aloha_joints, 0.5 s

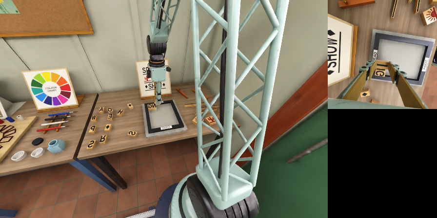R joints 10 20 120 2 40 -85, 617 -100 105, 0 2 -100, -96 28 1, 49. Torso joints 10. Base. Head -29 43. Camera 52 169 584, 64 -36 -68, -49 -87 0
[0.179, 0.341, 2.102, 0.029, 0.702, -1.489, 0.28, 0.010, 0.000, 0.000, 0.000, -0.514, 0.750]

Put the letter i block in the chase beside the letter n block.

[0.179, 0.359, 2.117, 0.007, 0.666, -1.461, 0.23, 0.009, 0.000, 0.000, 0.000, -0.512, 0.751]
